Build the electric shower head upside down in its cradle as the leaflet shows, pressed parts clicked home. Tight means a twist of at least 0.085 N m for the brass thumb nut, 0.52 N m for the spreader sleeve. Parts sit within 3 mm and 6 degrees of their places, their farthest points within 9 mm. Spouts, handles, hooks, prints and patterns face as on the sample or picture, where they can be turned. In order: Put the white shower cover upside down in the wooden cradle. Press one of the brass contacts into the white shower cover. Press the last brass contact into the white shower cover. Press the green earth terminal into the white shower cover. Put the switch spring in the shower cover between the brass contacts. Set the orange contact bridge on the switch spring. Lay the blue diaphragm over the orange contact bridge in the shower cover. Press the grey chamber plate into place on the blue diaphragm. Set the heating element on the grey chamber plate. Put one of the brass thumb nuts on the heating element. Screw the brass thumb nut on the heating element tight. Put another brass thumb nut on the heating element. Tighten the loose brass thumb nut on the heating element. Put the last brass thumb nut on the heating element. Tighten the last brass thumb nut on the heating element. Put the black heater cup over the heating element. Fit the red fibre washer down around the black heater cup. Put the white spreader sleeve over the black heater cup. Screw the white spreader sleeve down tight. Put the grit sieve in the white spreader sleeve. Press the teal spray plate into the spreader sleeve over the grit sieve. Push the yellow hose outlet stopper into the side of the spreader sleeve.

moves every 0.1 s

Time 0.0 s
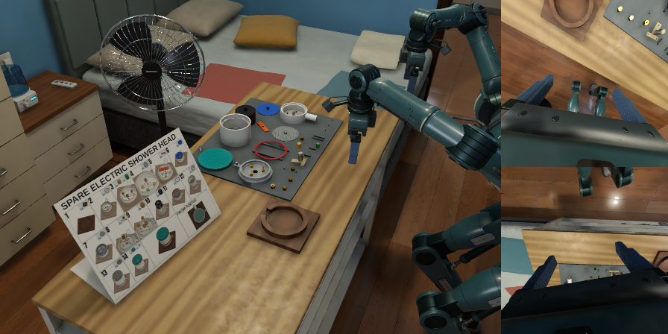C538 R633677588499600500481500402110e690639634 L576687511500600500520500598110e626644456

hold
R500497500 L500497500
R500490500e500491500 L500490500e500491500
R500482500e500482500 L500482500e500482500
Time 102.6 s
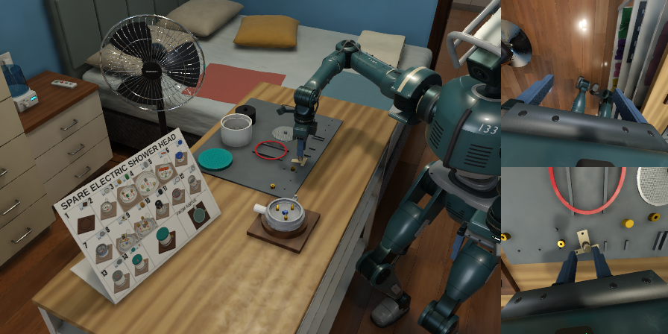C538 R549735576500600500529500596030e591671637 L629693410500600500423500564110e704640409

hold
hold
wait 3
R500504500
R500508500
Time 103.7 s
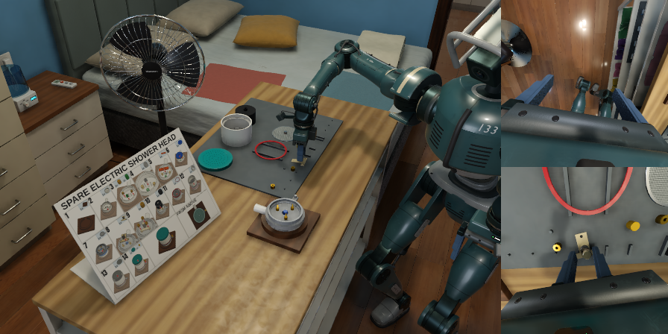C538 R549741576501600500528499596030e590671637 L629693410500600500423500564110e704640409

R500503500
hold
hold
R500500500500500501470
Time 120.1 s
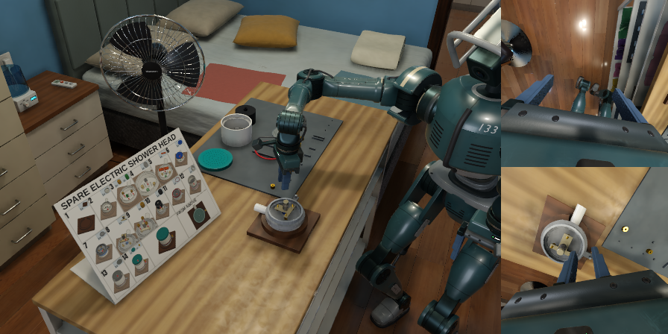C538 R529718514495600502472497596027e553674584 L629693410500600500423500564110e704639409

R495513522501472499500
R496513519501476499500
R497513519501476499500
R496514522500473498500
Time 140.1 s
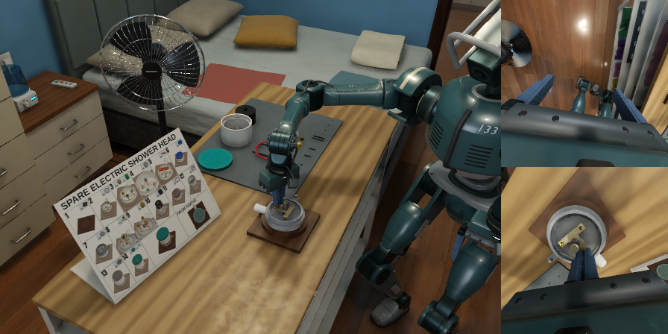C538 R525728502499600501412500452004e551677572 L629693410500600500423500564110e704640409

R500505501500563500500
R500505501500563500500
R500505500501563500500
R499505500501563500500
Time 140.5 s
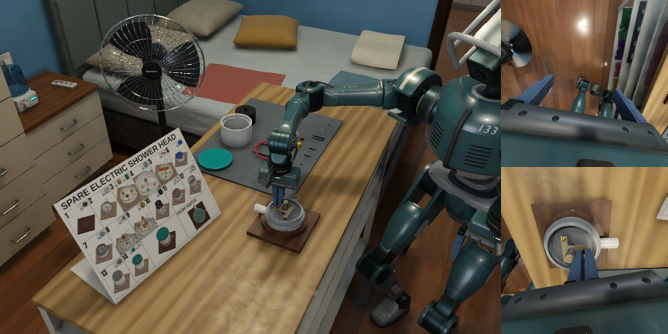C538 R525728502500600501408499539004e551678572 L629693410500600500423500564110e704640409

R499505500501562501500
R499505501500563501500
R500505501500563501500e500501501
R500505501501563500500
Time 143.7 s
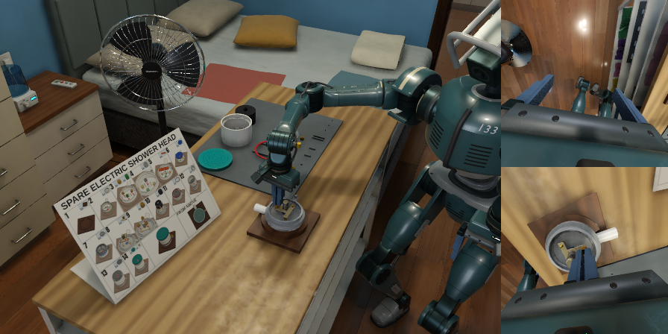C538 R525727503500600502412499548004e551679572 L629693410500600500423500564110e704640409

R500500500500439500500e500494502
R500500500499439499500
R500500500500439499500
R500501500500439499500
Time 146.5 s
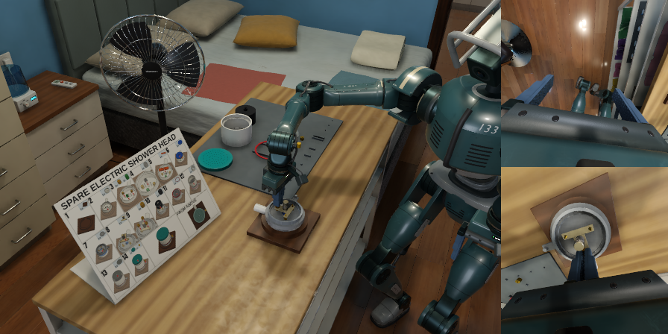C538 R525728502500600501444501417004e551678572 L629693410500600500423500564110e704639409

R500505501500561501500
R500505501500560500500
R499505501500561500500
R499505501501561500500e500498500
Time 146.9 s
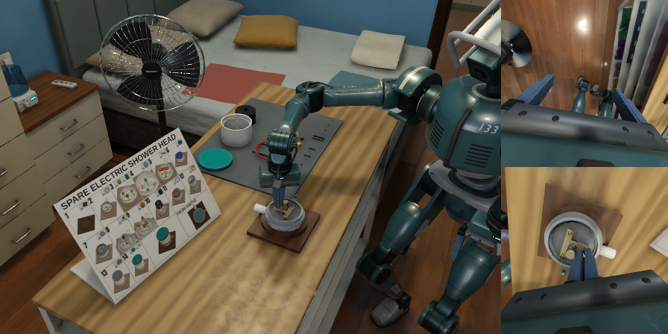C538 R525728502500600500400500501004e551679572 L629693410500600500423500564110e704639409

R499505501501561501500e500499500
R499505501501561501500
R500505502501561500500
R500505501501560500500
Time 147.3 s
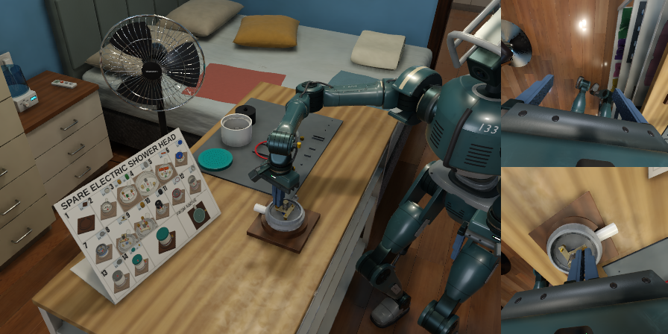C538 R525728502500600501436499577004e551679572 L629693410500600500423500564110e704639409

R499504501501557501500
R499501501501538501500
R499498501500515500516
R500498501
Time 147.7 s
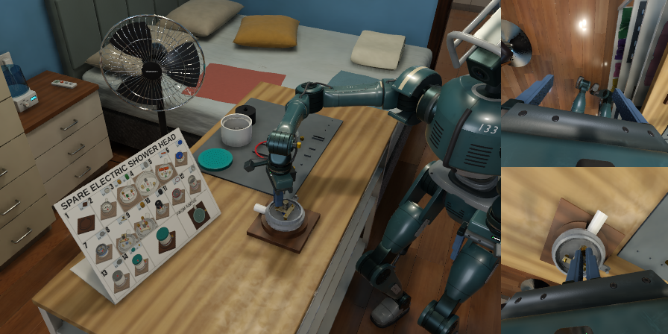C538 R525727502500600501475499597012e551679572 L629693410500600500423500564110e704639409

R500498501
hold
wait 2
R500501500
R500505500
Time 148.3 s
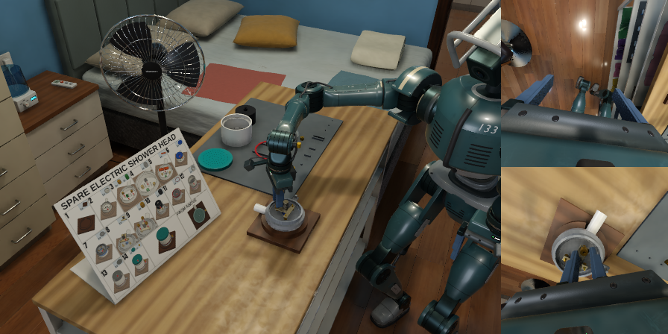C538 R525727503500600501475499597020e551679572 L629693410500600500423500564110e704639409

R500508500500500500487
R500506500
hold
hold
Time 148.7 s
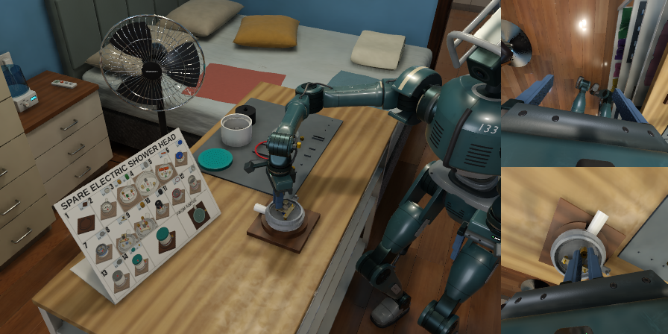C538 R525729503500600501475499597012e551680572 L629693410500600500423500564110e704639409

hold
hold
R500502500500504500500
R500502500500522500500
R500503500501542500500
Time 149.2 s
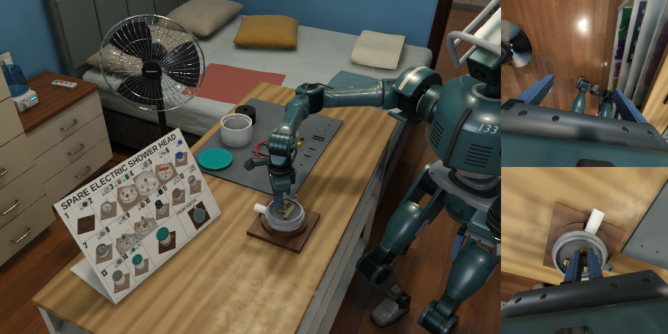C538 R525729503500600501496499600012e551680572 L629693410500600500423500564110e704639409

R500503500501552500500
R500503500500554501500
R500504500500555501500
R500504500500551500500e500501500
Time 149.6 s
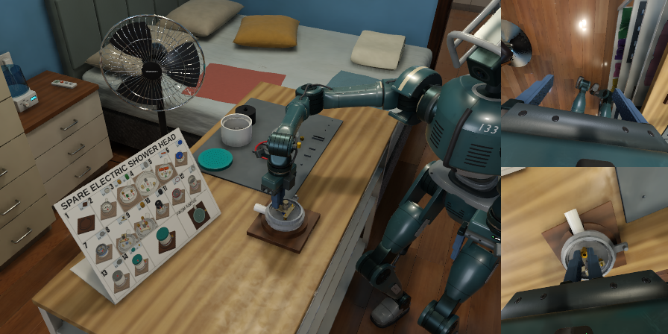C538 R525729502499600501568500574012e552681572 L629693410500600500423500564110e704639409

R500504500501533500500e500499499
R500504500501513500500
hold
hold
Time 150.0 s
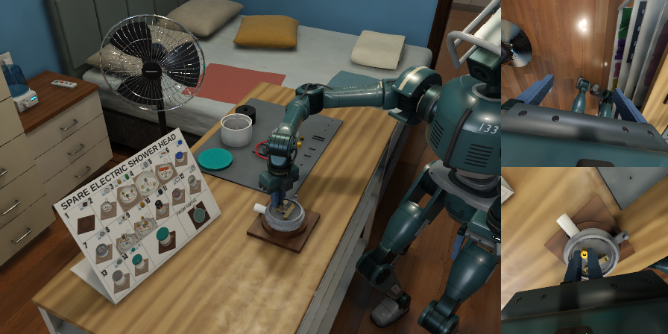C538 R525729502499600501581500559012e551680572 L629693410500600500423500564110e704639409

R500504500500510500500
R500504500500518500500
R500504500500514500500
hold
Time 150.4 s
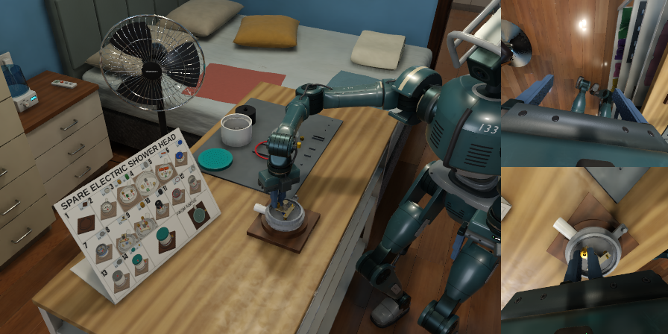C538 R525729502499600501589500545012e551681572 L629693410500600500423500564110e704639409

hold
R500504500500510500500
R500504500500518500500
R500504500500514500500
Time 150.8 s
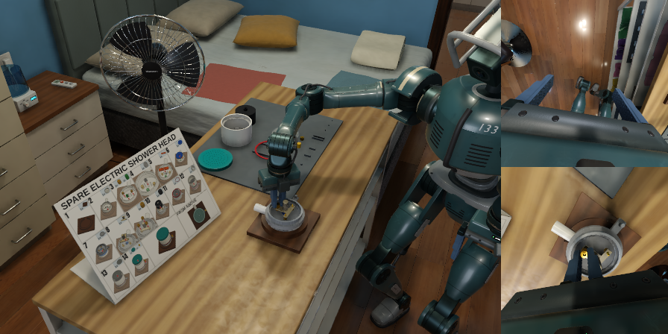C538 R525729502499600501595500530012e551681572 L629693410500600500423500564110e704639409

hold
hold
R500504500500500500510
R500504500500500500508
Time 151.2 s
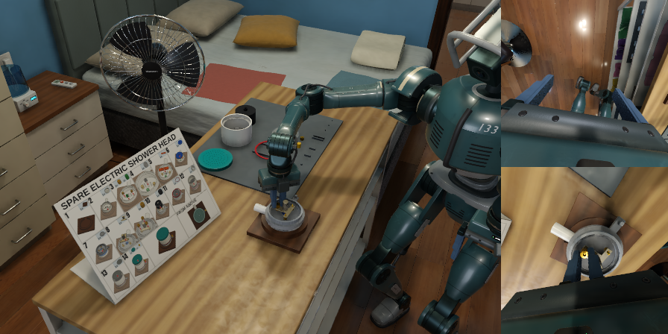C538 R525730502499600501596500528018e552681572 L629693410500600500423500564110e704639409

R500503500
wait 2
R500500500
R500499500500497500500
R500498500500479499500
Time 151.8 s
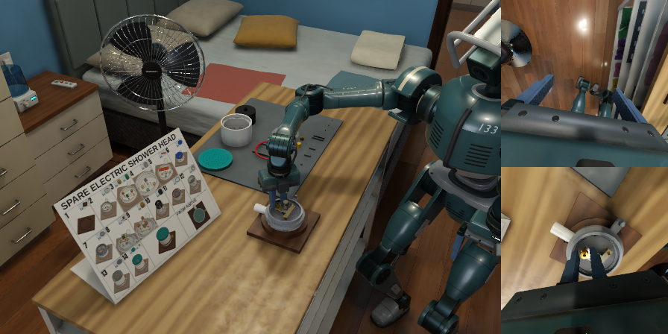C538 R525730502499600501596500529020e552681572 L629693410500600500423500564110e704639409

R500499500500459499500
R500500500500449500500
R500500500500447500500
R500499500500448499500
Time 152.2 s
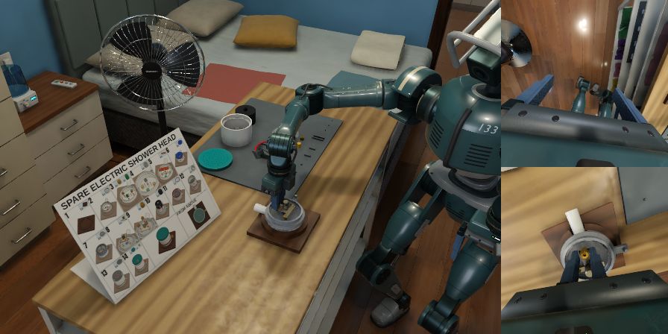C538 R525729503500600501549499587020e551681572 L629693410500600500423500564110e704639409

R500500500500447499500
R500500500500447500500
R500500500500451500500
R500500500500470500500
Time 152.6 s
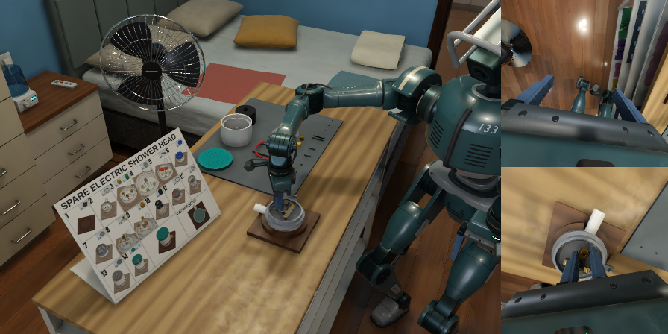C538 R525729502499600501480499598020e551680572 L629693410500600500423500564110e704639409

R500501500500488500500
hold
hold
R500500500500501500487
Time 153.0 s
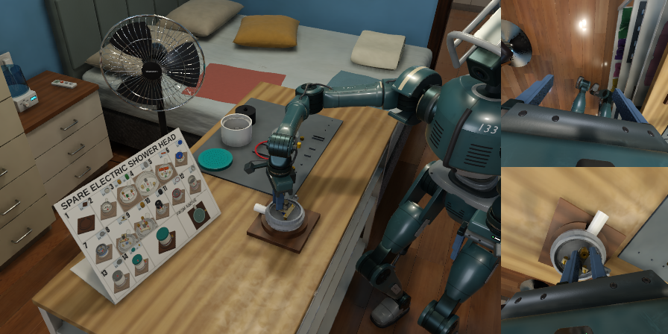C538 R525730502499600501475499597020e551680572 L629693410500600500423500564110e704639409

hold
hold
hold
hold
hold
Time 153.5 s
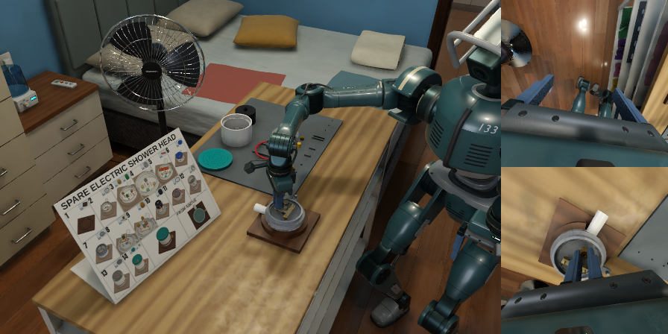C538 R525730503499600501476498597012e551680572 L629693410500600500423500564110e704639409

R500500500500503500500
R500501500500522500500
R500501500500542500500
R500502500500552501500e500498501
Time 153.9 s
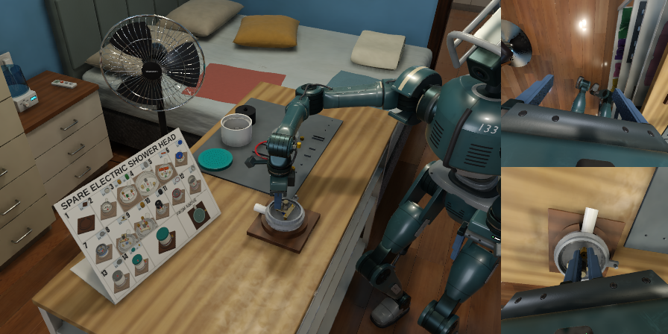C538 R525730502500600501516499599012e551680572 L629693410500600500423500564110e704639409

R500502500500553501500
R500502500500554501500
R500502500500550500500
R500502500500532500500
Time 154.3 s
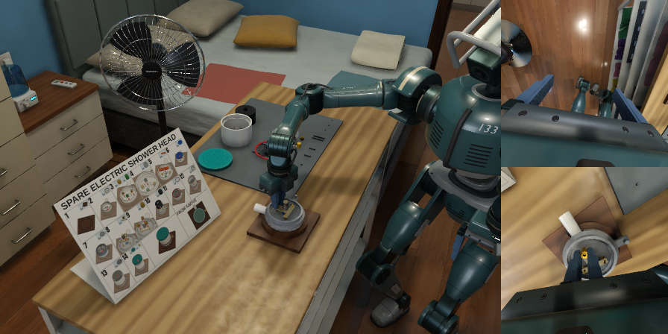C538 R525730502500600501578500563012e551680572 L629693410500600500423500564110e704639409

R500502500500513500500
hold
hold
R500502500500510500500
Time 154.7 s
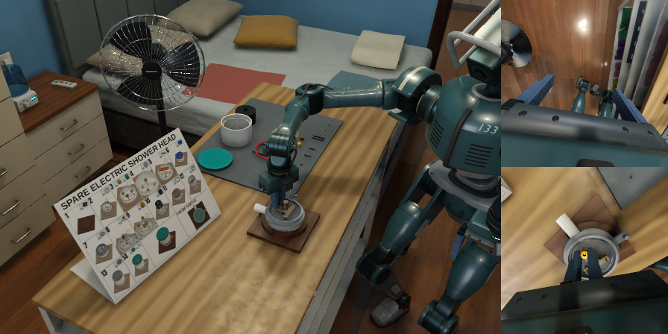C538 R525730502500600501582500558012e551680572 L629693410500600500423500564110e704639409

R500502500500518500500
R500502500500514500500
hold
hold
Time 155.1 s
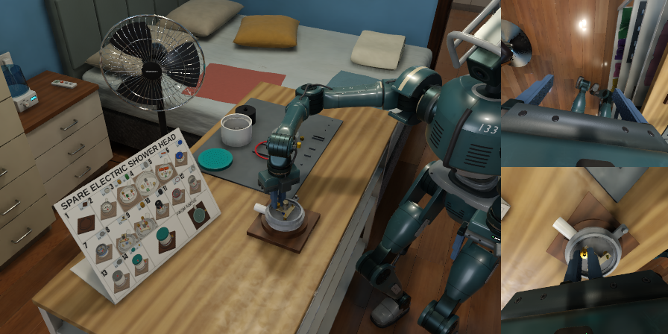C538 R525730502500600501590500544012e551681572 L629693410500600500423500564110e704639409

R500501501500500500510
R500500501500500500508
R500499500
R500498500500498500500
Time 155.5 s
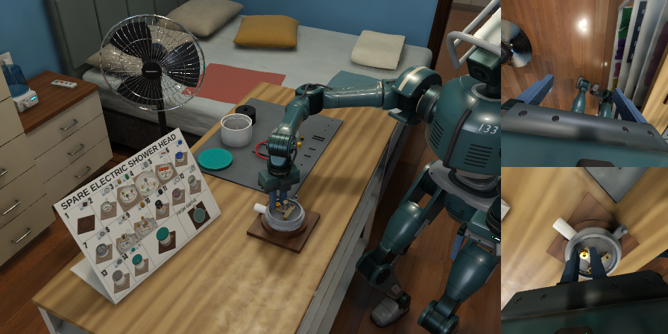C538 R525730503500600501590500544020e551681572 L629693410500600500423500564110e704639409

R500496500500490500500
R500493500500483500500
R500489500500487500500
R500486500
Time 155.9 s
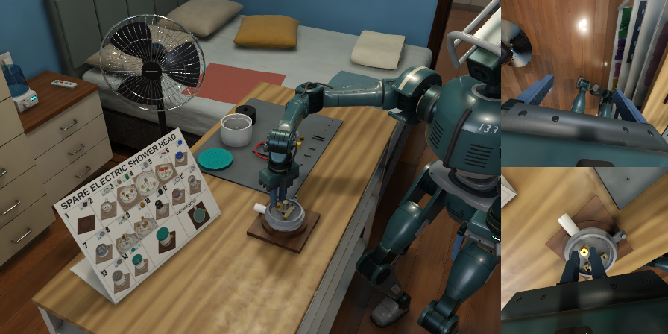C538 R525726503499600501581500559020e551679572 L629693410500600500423500564110e704639409

R500483501500497500500
R501481504500494500500
R503487511500484500500
R505494519501474499507
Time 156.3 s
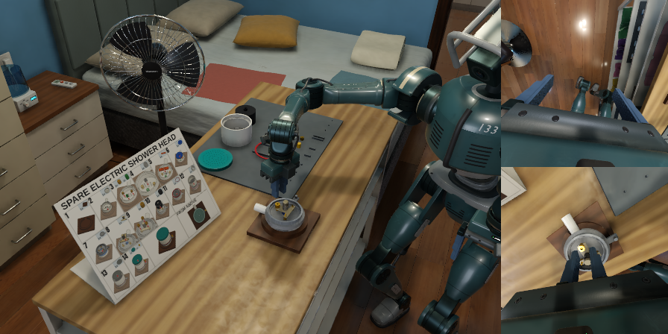C538 R525720505499600501574500568020e551677574 L629693410500600500423500564110e704639409

R507501527501464499500
R508504530500458499500
R508506532500455499500
R508507532500455499500
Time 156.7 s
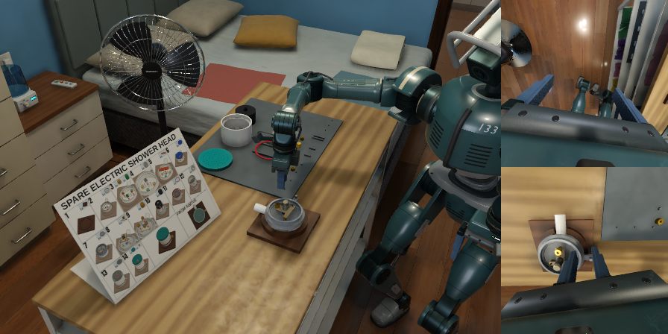C538 R529721519500600501516499599027e553677586 L629693410500600500423500564110e704639409

R509509531500455499500
R509509532500455499500
R508510532500455499500
R508510532500454500500
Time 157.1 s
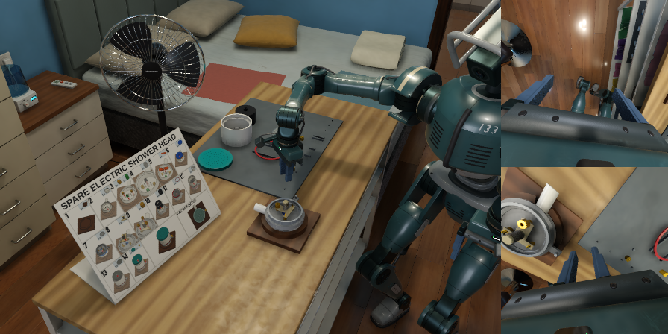C538 R532726532500600501452499588027e558678600 L629693410500600500423500564110e704639409

R508510531500455500500
R508510531500455499500
R508510532500455499500
R508511532500455499500
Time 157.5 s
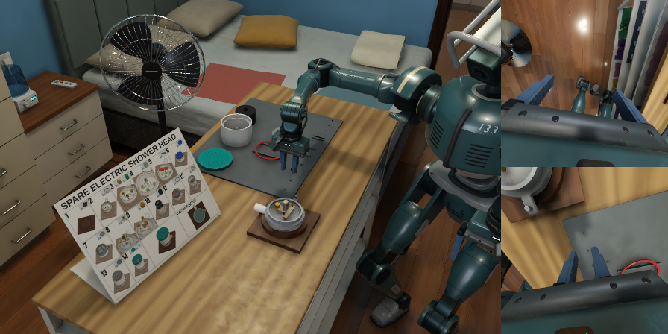C538 R536730546499600501408499540027e565678613 L629693410500600500423500564110e704639409

R509511532500455499500
R508512531500455499500
R508512530500457499500
R507512528500460500500
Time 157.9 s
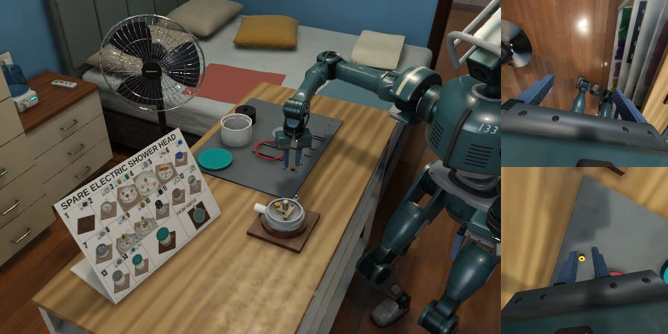C538 R539735559500600501403500477027e573676623 L629693410500600500423500564110e704639409

R506511523500466500500
R505511518501473499500
R503510512501484499500
R502509506500492500500
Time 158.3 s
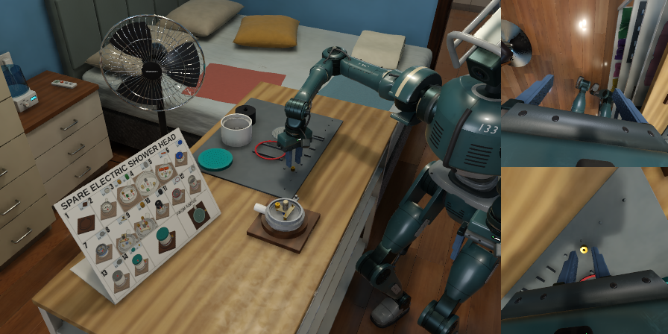C538 R541740565500600502415501447027e579674628 L629693410500600500423500564110e704639409

hold
R500501500500499500500
R500500500
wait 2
R500505500
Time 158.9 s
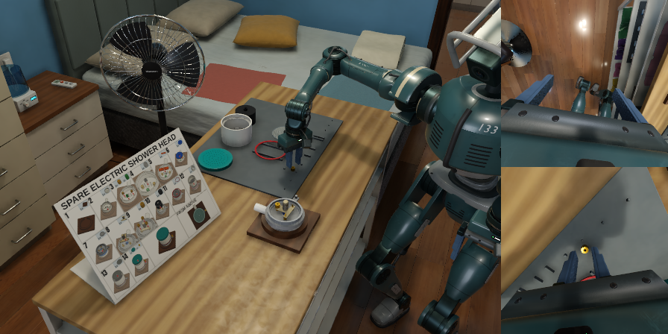C538 R541740566500600501416500445027e579674629 L629693410500600500423500564110e704639409

R500510500
R500511500
R500509500500499501500
R500505500
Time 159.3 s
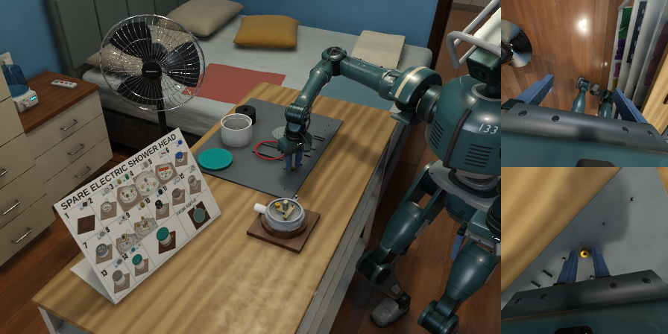C538 R541744566499600501417500445027e579674628 L629693410500600500423500564110e704639409

R500502500
hold
R500500500500500500482
hold
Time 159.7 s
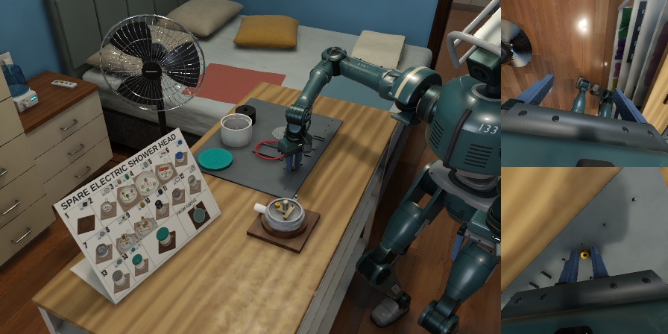C538 R541745566499600501417500445023e579674628 L629693410500600500423500564110e704639409

hold
hold
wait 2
R500495500
R499488499
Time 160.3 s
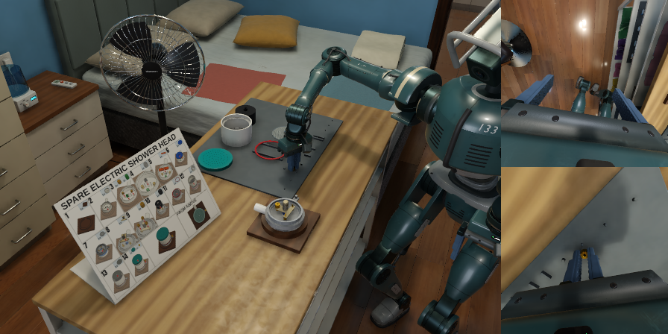C538 R541744566499600501417500445013e579674629 L629693410500600500423500564110e704639409

R498482492500494500500
R498480484500487499500
R496480474500480499500
R495480467500474500500
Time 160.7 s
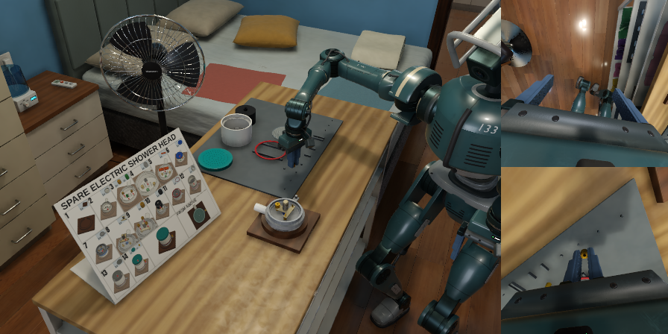C538 R540736559499600501427500431013e575675625 L629693410500600500423500564110e704639409

R494482463500471500500e475504474
R494483462500470500500e475501471
R494484462500469500500
R495486462500469500500
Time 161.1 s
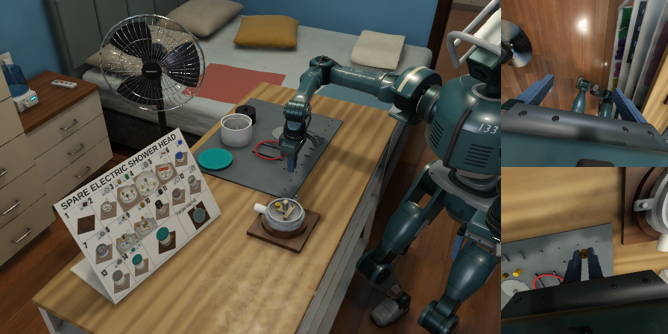C538 R538729544499600501464501407013e565677613 L629693410500600500423500564110e704639409

R494487462500470500500
R494486462500470500500
R494486462500470500500
R494487462500469500500
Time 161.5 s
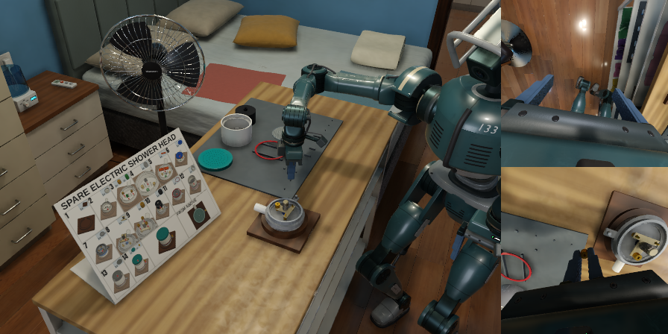C538 R535723527499600501507501400013e557677598 L629693410500600500423500564110e704639409

R494488462500469500500
R494488462500470500500
R494489463500470500500e491492462
R495491463500470500500
